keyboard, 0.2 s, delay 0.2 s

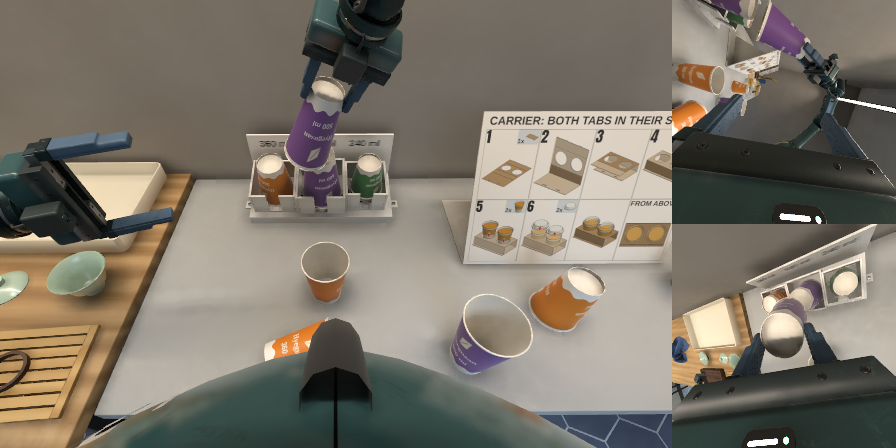R -13 223 450, -35 86 37, 93 36 3, 55. L -240 260 297, 95 0 30, 0 -100 0, 110. Base. Head 0 49. Camera 553, 0 75 66, 100 0 0

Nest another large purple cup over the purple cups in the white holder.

R> a5 f6 w9 i1 e1 l7 x1
